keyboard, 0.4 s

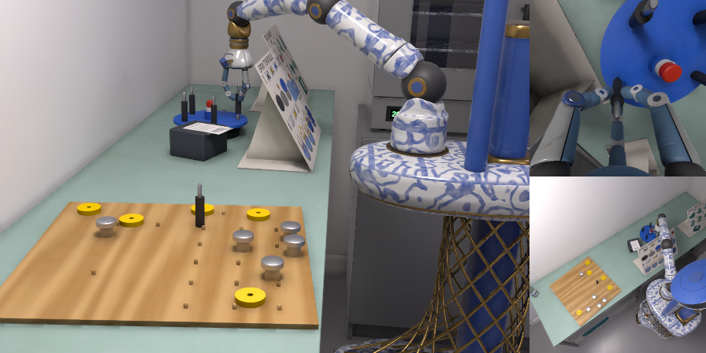R -74 406 2007, -1 100 0, -54 0 84, 13, tips 0 -15 146, 12 7 146, -13 7 146. Base. Camera 530, 1 32 95, 100 -2 0

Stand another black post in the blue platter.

> f11 x13
